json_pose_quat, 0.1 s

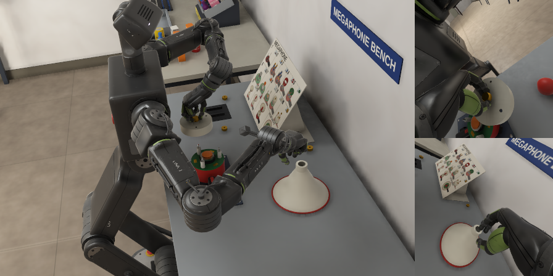R 448 -223 202, 14 15 -98, 70 68 21, 19, tips 15 30 124, 24 64 125, 6 64 125, -10 40 66, -21 39 59. L 200 117 183, 0 1 -100, 100 -3 0, 15, tips 15 -30 124, 24 -61 125, 7 -61 125, -10 -43 56, -22 -42 51. Base. Camera 68 -1352 1163, 9 80 -59, 98 -17 -8
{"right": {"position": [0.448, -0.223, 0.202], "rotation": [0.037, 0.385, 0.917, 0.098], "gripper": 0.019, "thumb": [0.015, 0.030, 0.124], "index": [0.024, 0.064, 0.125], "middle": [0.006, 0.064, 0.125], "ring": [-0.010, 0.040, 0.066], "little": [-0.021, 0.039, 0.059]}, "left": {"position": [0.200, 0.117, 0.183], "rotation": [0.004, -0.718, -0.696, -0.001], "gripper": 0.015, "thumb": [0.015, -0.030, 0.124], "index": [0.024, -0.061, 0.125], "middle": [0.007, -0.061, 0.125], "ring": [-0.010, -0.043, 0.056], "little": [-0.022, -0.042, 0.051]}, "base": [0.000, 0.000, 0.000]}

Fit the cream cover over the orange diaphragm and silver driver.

{"right": {"position": [0.448, -0.224, 0.202], "rotation": [0.038, 0.385, 0.917, 0.099], "gripper": 0.020, "thumb": [0.015, 0.029, 0.124]}, "left": {"position": [0.207, 0.067, 0.190], "rotation": [0.002, -0.775, -0.632, 0.001], "gripper": 0.000, "thumb": [0.017, -0.050, 0.118], "index": [0.022, -0.051, 0.121], "middle": [0.006, -0.052, 0.121]}}
